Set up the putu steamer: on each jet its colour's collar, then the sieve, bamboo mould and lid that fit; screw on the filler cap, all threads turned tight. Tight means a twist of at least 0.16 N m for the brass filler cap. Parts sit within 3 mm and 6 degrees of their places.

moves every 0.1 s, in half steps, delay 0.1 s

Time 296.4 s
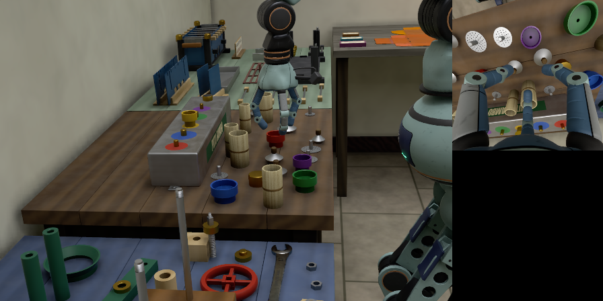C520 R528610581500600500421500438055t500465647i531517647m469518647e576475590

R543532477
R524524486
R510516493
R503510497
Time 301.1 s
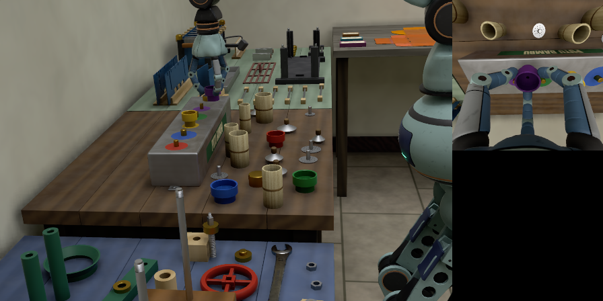C520 R484599639500600499435500424038t500473646i523513646m476514646e558493614

R464500543
R479504523
R490504513
hold
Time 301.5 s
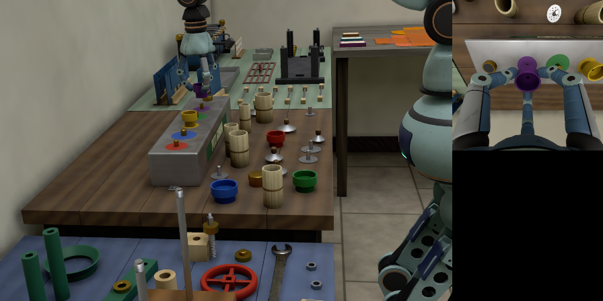C520 R477599647500600500437500422038t500473646i523513646m476514646e553502619

R500502500
hold
hold
hold
hold
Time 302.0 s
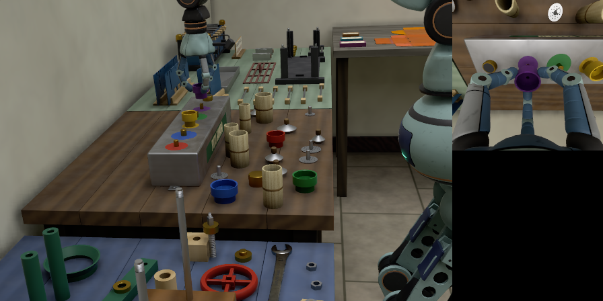C520 R477600647500600500437500422038t500473646i523513646m476514646e552503620

R498510499
R498520499
R500524500
R500522500
R500520500
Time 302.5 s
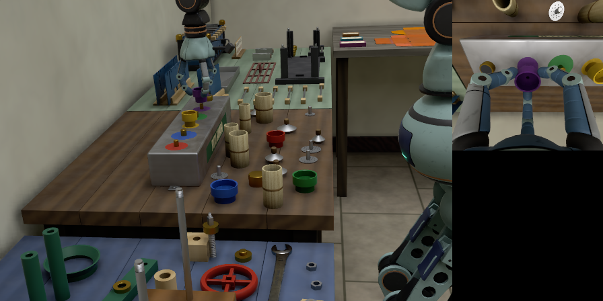C520 R477603647500600500437500422038t500473646i523513646m476514646e552504620

R500520500
R500518500
R500514500
R500508500
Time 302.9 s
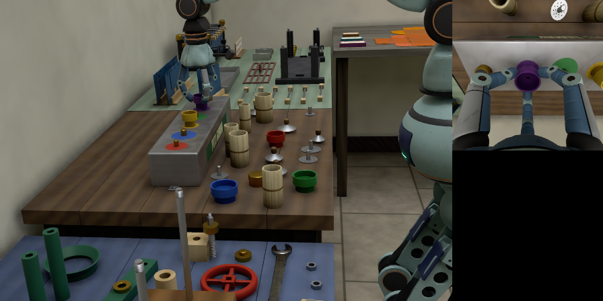C520 R477607647500600500437500422038t500473646i523513646m476514646e550506620

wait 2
Rt500507497i492495497m509494496
Rt500499500i499500500m501500500
Rt500498500i502501500m498501500
Rt500496500i503502500m496502500
Rt500491500i508505500m491505500
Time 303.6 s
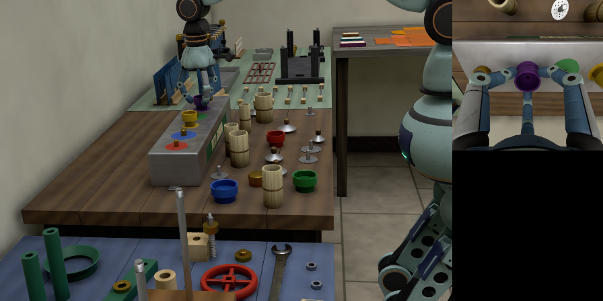C520 R477608647500600500437500422042t500471646i525514646m475514647e550506620

Rt500490500i508505500
Rt500494500i506503500m495503500
hold
R500494500
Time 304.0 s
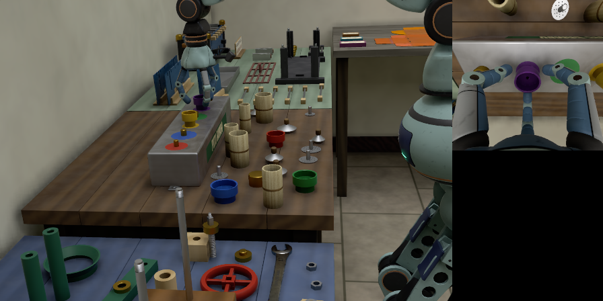C520 R477608647500600500437500423060t500462646i532519646m467519647e550507620

R500482500
R505464498
R514444493
R538442479
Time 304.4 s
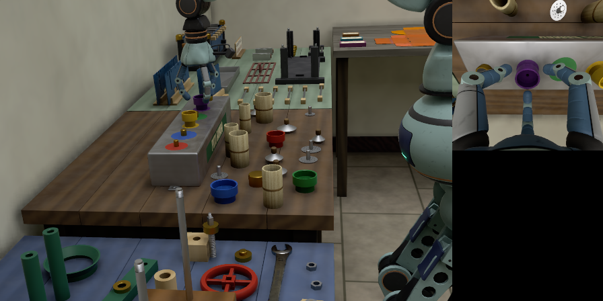C520 R477604647500600500437500422060t500462646i533519646m467519647e551504620

R566464464
R586490455
R591510453
R591522453
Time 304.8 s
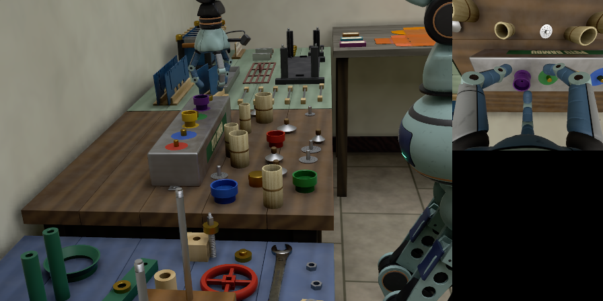C520 R490596640499600500437500423060t500462646i533519646m467519647e561490615

R589528452
R586530453
R588534454
R582534457
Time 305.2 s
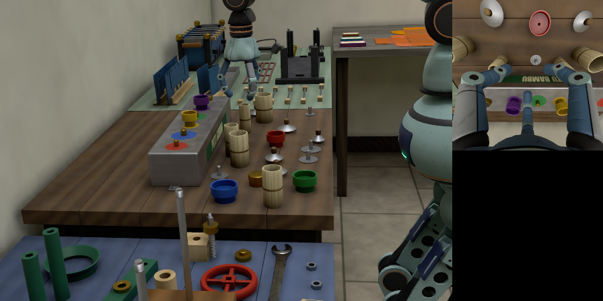C520 R509602630499600500437500422060t500462646i533519646m467519647e570480610

R569532463
R549526473
R531520485
R517514492
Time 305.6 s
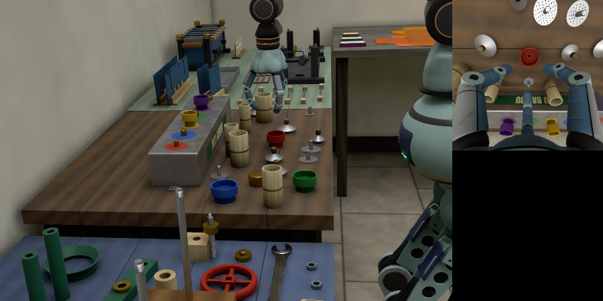C520 R524609622500600500437500422060t500462646i533519646m467519647e575477607

R506508496
hold
hold
hold
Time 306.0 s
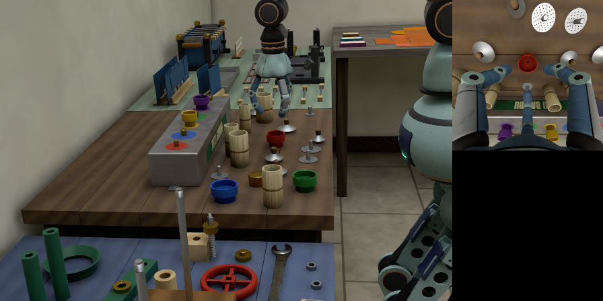C520 R526611621500600500437500423060t500462646i533519646m467519647e574477607

hold
R500512500
R500526500
R500546500
R497560501
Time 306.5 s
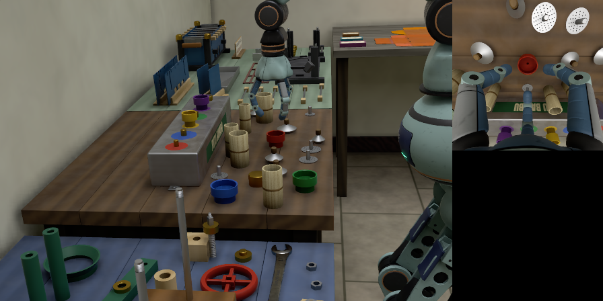C520 R526613621500600500437500423060t500462646i533519646m467519647e572478608

R497562501
R500554500
R503538499
R501522498
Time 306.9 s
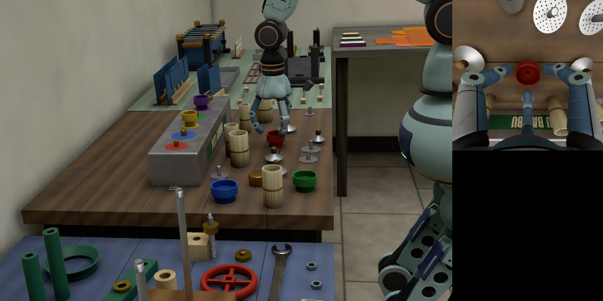C520 R526626621500600500437500423060t500462646i533519646m467519647e564486610

R500508500
hold
hold
R500500500
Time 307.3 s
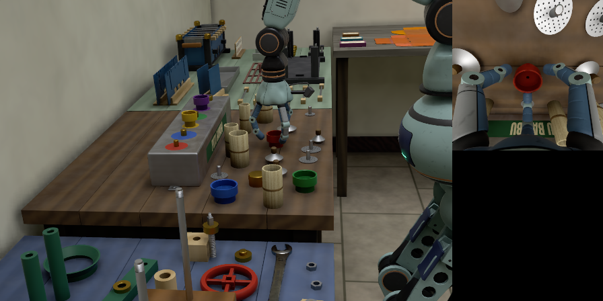C520 R526629621500600500437500423060t500462646i533519646m467519647e562488611

Rt500505500i495498500m505497500
Rt500511500i490495500m510494500
Rt500511500i490495500m510494500
Rt500501500i498499500m503498500
Rt500504498i493496497m508496497
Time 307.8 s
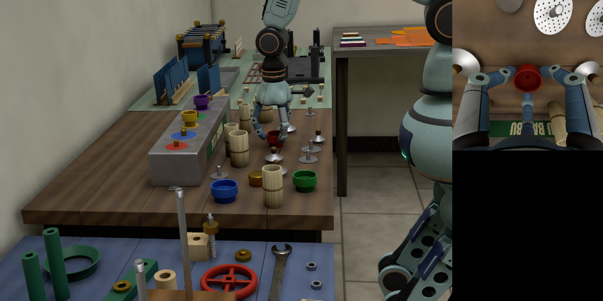C520 R526629621500600500437500423046t500469647i527516647m473515647e562488611

Rt500510496i486492494m514492493
R500498500t500514495i483490492m517490492
R500488500i483491493m516491493
R498472499
R492448494
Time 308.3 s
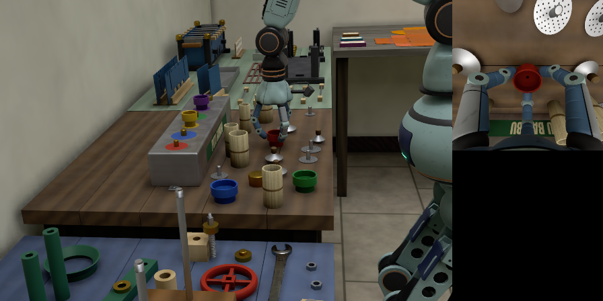C520 R526628621500600500437500423044t500470646i526514646m475514646e563487610

R484428486
R467420475
R453424464
R436436452
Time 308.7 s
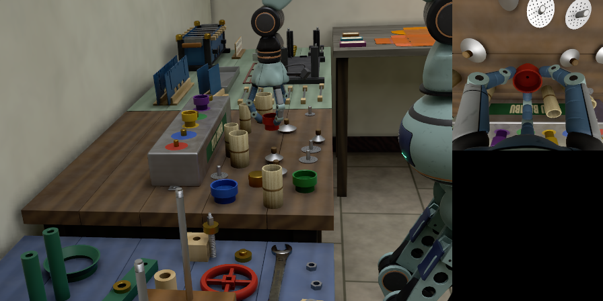C520 R522614618500600500437500423044t500470646i526515646m475514646e570479606

R427450444
R422466439
R417476435
R417486435
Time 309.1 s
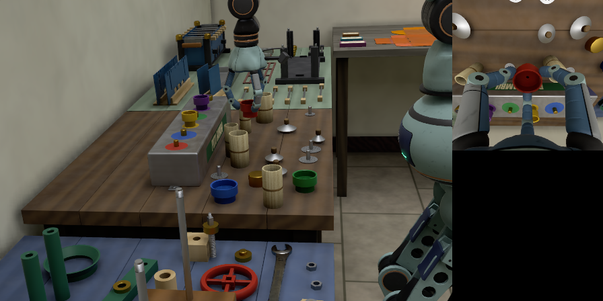C520 R507602606500600501437501423044t500470646i526515646m475514646e570479600

R416494437
R415496434
R415498434
R413498433
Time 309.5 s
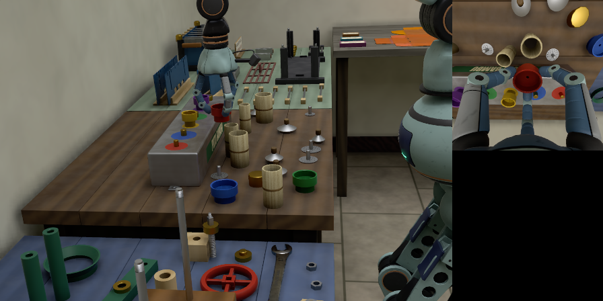C520 R489600592501600500437501423044t500470646i526515646m475514646e560487594

R416498437
R425498443
R438498453
R458498466
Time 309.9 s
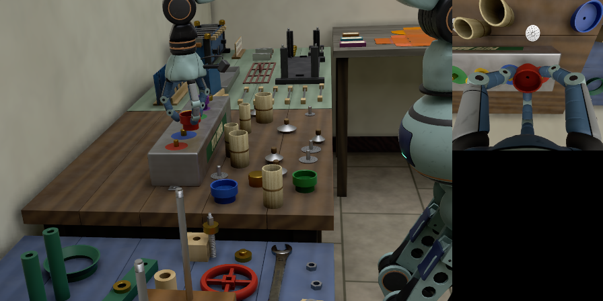C520 R472600578501600500437501423044t500470646i526515646m475514646e550500588

R476500481
R488500493
R495500498
R498500499499500502500
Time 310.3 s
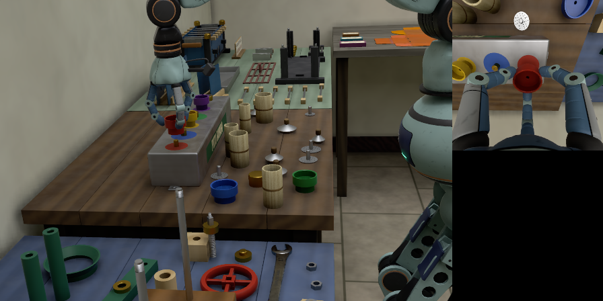C520 R465599573500600500437500422044t500470646i526515646m475514646e546507585

hold
hold
R500510500
R500520500
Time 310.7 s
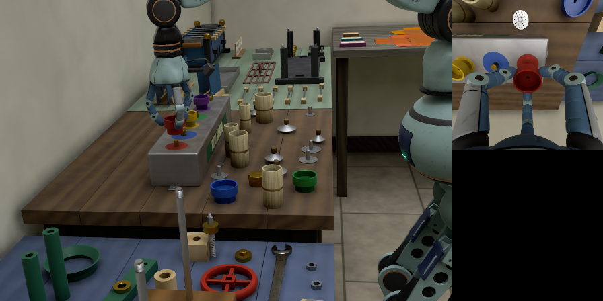C520 R465599573500600500437500422044t500470646i526515646m475514646e546507585

R500524500
R500522500
R500520500
R500518500
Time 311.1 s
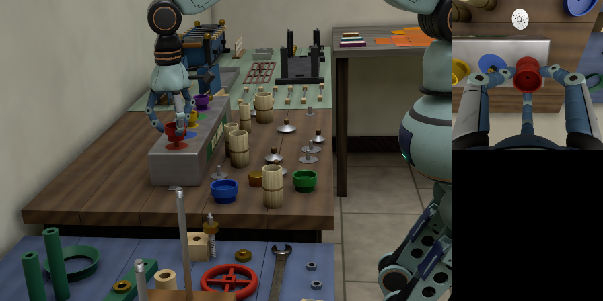C520 R465604573500600500437500422044t500470646i526515646m475514646e545508585

R500518500
R500514500
R500508500
hold
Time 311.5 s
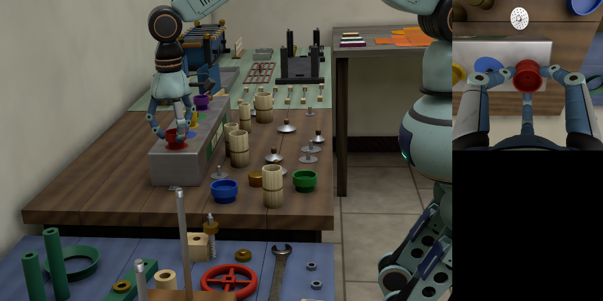C520 R465608573500600500437500423044t500470646i526515646m475514646e544510585

hold
Rt500506498i492495497m508496497
Rt500499500i500499500m501500500
Rt500498500i502501500m498501500
Rt500496500i503502500m497502500
Rt500489500i509506500m490506500
Rt500489500i510506500m489507500
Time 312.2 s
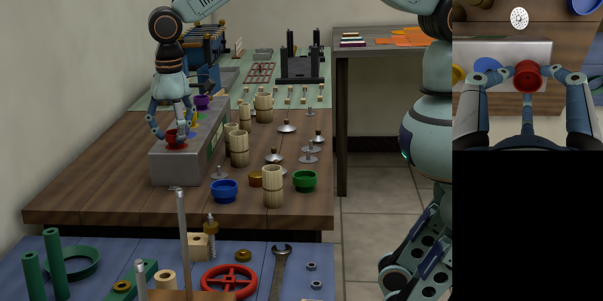C520 R465608573500600500437500423050t500467646i529516646m472516646e544510585

Ri507504500m492505500
hold
Rt500499501i501501501
hold
R500494500
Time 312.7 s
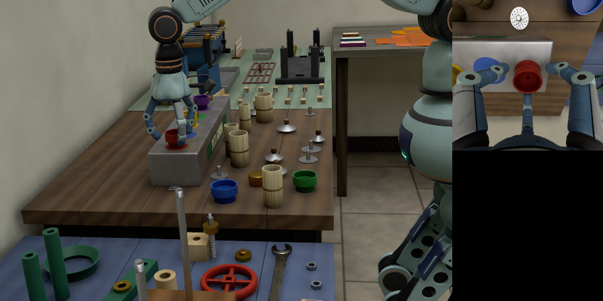C520 R465608573500600500437500423070t500457646i537521646m463521646e544510585

R500482500
R503464497
R508444491
R525446474
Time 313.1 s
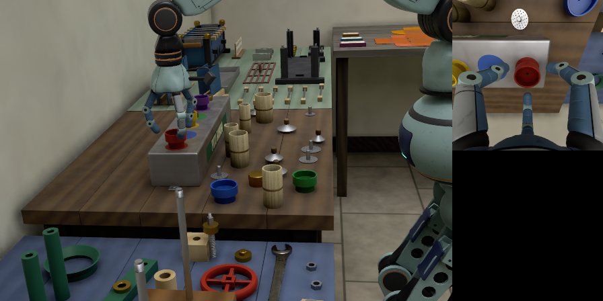C520 R466603573500600500437500422071t500457647i537522647m463521646e545508585

R545468448
R560498428
R564520425
R563532427
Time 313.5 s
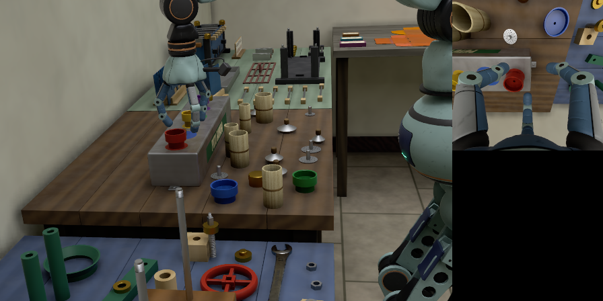C520 R476598561499600500437500422071t500457647i537522647m463521646e552499581

R562538429
R554540436
R546538446
R532530462
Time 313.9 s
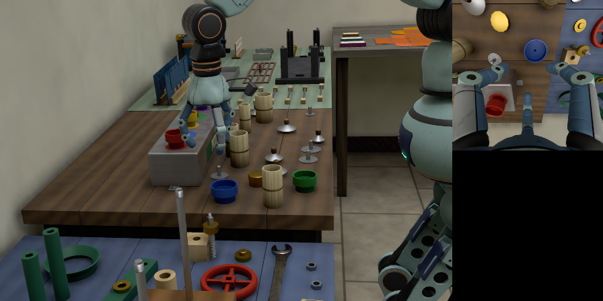C520 R488606546499600500437500423071t500457647i537522647m463521646e556495574

R519522478
R510516491
R503508497
hold
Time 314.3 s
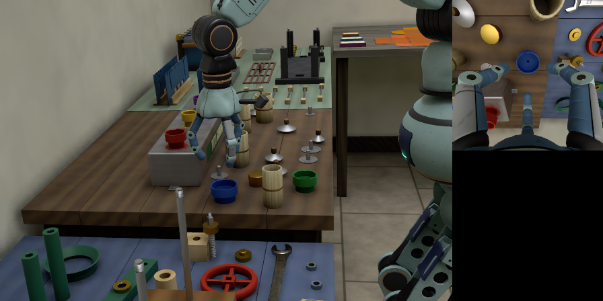C520 R492610542500600500437500423071t500457647i537522647m463521646e556496571

hold
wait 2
R500512500
R500526500
R500546500
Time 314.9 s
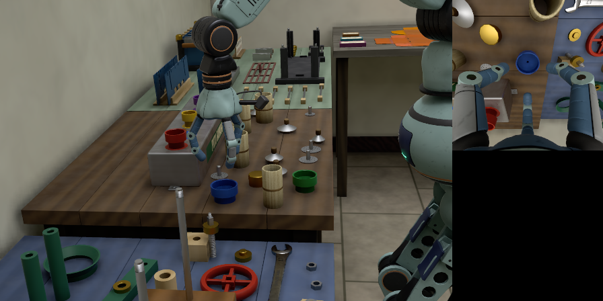C520 R492611542500600500437500423071t500457647i537522647m463521646e556496570

R500562500
R500564500
R500554500
R500536500
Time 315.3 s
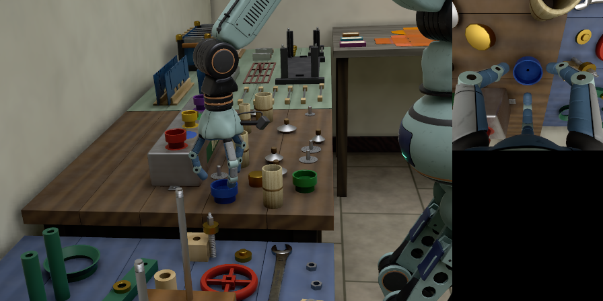C520 R492623542500600500437500422071t500457647i537522647m463521646e552503569

R500520500
R500508500
hold
hold
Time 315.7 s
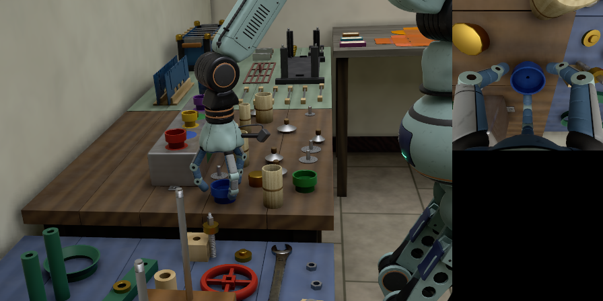C520 R492629542500600500437500423071t500457647i537522647m463521646e550506568

Rt500506500i495497500m505497501
Rt500512500i489494500m510494501
Rt500512500i489494500m510494500
Rt500503499i496498499m504498499
Rt500506498i492495497m509495497
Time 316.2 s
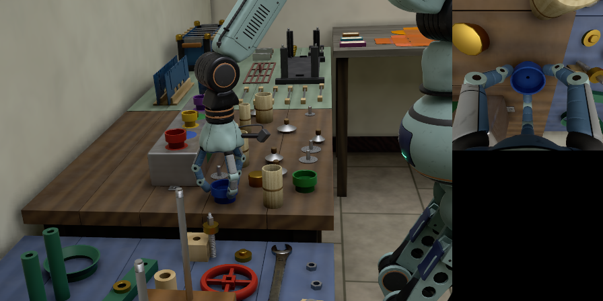C520 R492629542500600500437500423056t500465647i531518647m468518647e550506568

Rt500512496i485491494m516491494
Rt500515495i482489493m519489493
R500488500m518490493
R499474502
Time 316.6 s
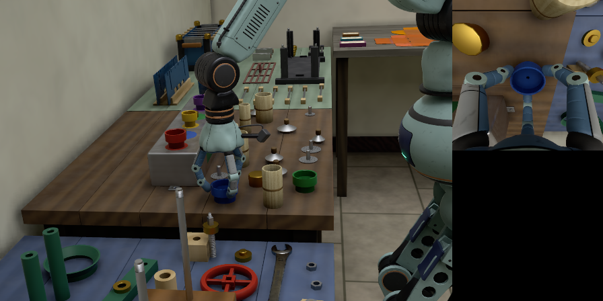C520 R492629542500600500437500423053t500466646i530517646m470518646e550506568

R495450511
R488430523m517489494
R480420539
R476422555
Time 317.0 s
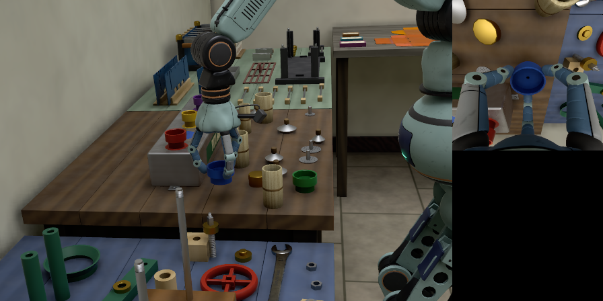C520 R490617545499600500437500422053t500466646i530517646m470518646e553500571

R468426567
R465432574
R463440580
R459446583
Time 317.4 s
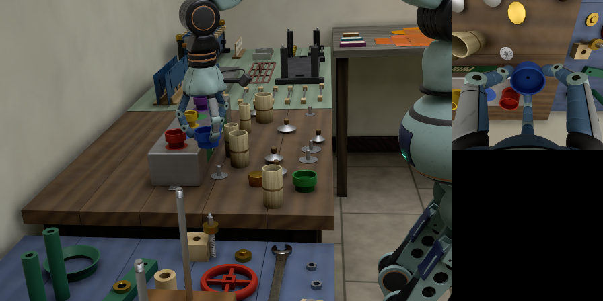C520 R483601560499600500437499422053t500466646i530517646m470518646e556494579

R458452584
R459460587
R458474591i482491494m516488494
R459492587
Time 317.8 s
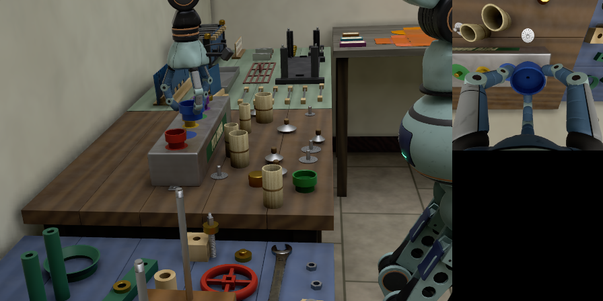C520 R475591579500600500437499422053t500466646i530517646m470518646e555494587

R468520569
R479542543500500500500
R488542521
R495528507
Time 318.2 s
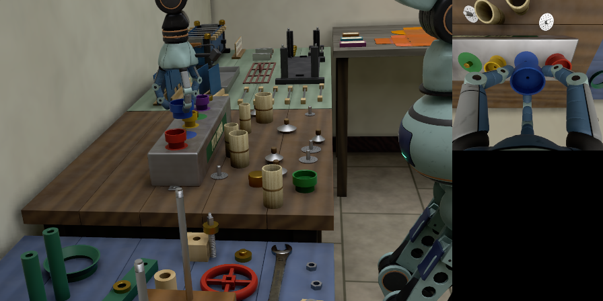C520 R468597592500600499437500422053t500466646i529518646m469517646e550500594

R500514500
hold
R500502500
hold
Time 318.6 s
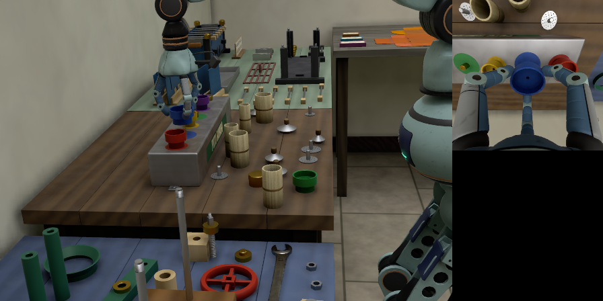C520 R468599592500600499437500422053t500466646i529518646m469517646e548502594

Ri484490494m518490494
hold
hold
R500510500
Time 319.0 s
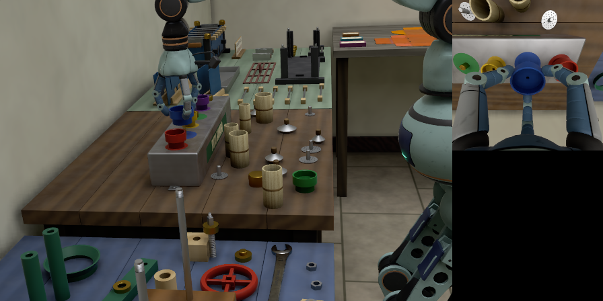C520 R468600592500600500437500422053t500466646i529517646m469517646e548502594

R503520499
R502522501
R500520500
R500520500
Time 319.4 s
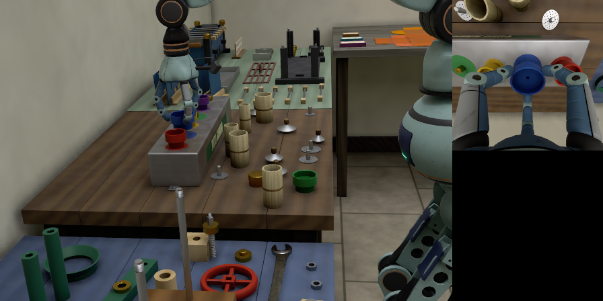C520 R468603592500600500437500422053t500466646i529517646m469517646e547504594

R500520500
R500518500
R500514500
R500508500
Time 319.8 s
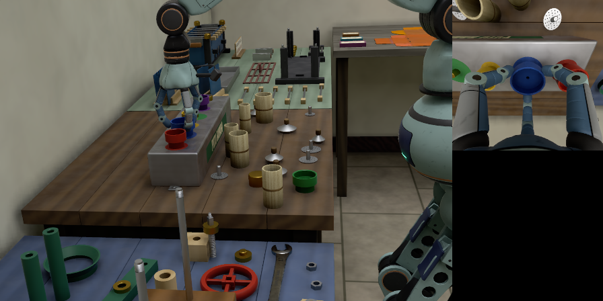C520 R468608592500600500437500422053t500466646i529517646m469517646e546506594

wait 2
Rt500507498i491495497m509494497
Rt500499500i499500500m500499500
Rt500498500i502501500m498501500
Rt500496500i503502500m497502500
Rt500495500i505503500m496503500
Rt500495500m496503500
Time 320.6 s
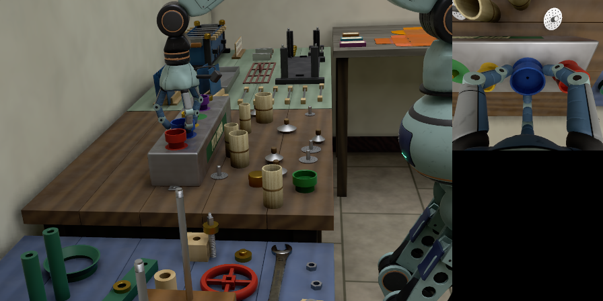C520 R468608592500600500437500422058t500463646i532519646m467519647e546506594

Rm498501500
hold
R500494500
R500482500
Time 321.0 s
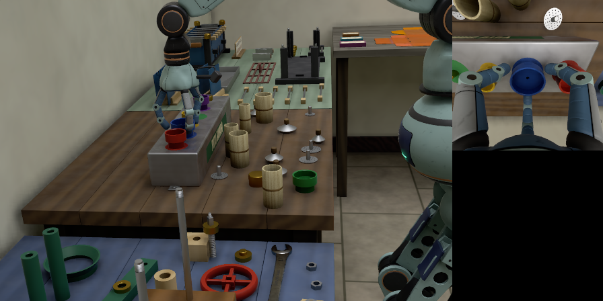C520 R468608592500600500437500422067t500459646i535521646m464521646e546506594

R506464496
R518446488
R540446474
R567464457
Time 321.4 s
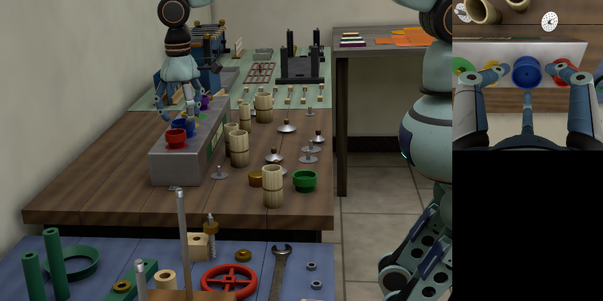C520 R470601591500600500437499422067t500459646i535521646m464521646e549501594

R584488448
R588504445
R589512443
R586518444
